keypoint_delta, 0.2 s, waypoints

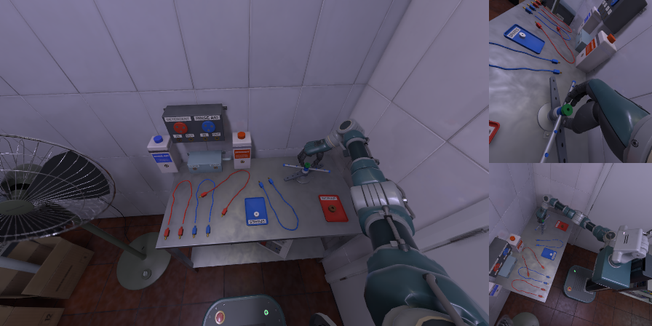R 298 576 518, 0 100 0, -98 0 19, 29, tips 15 25 125, 24 69 125, 7 69 126, -10 40 66, -22 39 59. Base. Camera 679, 0 74 67, 100 0 0

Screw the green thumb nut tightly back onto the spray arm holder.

R500500500491500500509500498t500505500i500495500m500494500r500500499l500500500 B500500500
